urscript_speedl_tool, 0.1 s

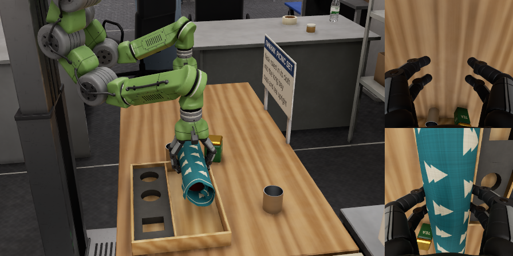R -13 680 1107, 0 100 0, -99 0 -14, 64, tips 18 -40 146, 18 40 146, -18 40 147, -18 -40 146. L -40 680 1652, 0 100 0, 100 0 10, 63, tips 18 39 147, 18 -40 147, -18 -40 147, -18 40 147. Base. Camera 806, -1 45 89, 100 2 0

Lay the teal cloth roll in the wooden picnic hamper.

speedl(in_tool([0.000, 0.000, 0.000, 0.00, 0.00, 0.00]), a=5) # right
rq_move(156) # right
set_thumb([0.000, 0.000, 0.000]) # right
set_index([0.000, 0.000, 0.000]) # right
set_middle([0.000, 0.000, 0.000]) # right
set_ring([0.000, 0.000, 0.000]) # right
speedl(in_tool([0.000, 0.000, 0.000, 0.00, 0.00, 0.00]), a=5) # left
rq_move(128) # left
set_thumb([0.000, 0.000, 0.000]) # left
set_index([0.000, 0.000, 0.000]) # left
set_middle([0.000, 0.000, 0.000]) # left
set_ring([0.000, 0.000, 0.000]) # left
set_base([0.000, -0.036, 0.00])
